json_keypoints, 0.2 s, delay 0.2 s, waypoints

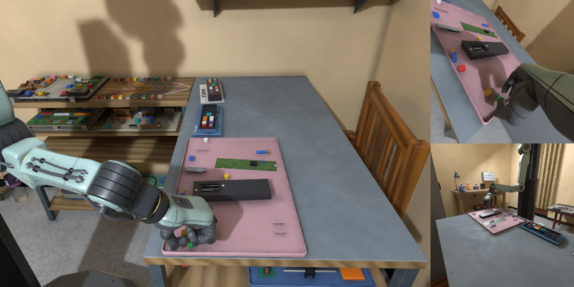R 465 -199 822, 2 1 -100, 97 24 2, 5, tips 22 39 129, 24 74 131, 8 52 89, -13 48 80. Camera 433 -659 1359, 17 84 -52, 98 -22 -3
{"arm": {"points": [462.9, -200.0, 941.6, 452.5, -202.1, 821.4, 477.1, -196.0, 821.9], "thumb": [22.2, 38.9, 129.1], "index": [24.0, 74.3, 130.7], "middle": [7.7, 52.3, 89.5], "ring": [-13.0, 48.2, 79.8]}}

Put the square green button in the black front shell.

{"arm": {"points": [463.0, -200.0, 935.5, 452.3, -202.2, 815.3, 477.4, -196.0, 815.8], "thumb": [22.2, 38.9, 129.2], "index": [23.9, 74.4, 130.8], "middle": [7.6, 52.3, 89.6], "ring": [-13.0, 48.2, 79.9]}}
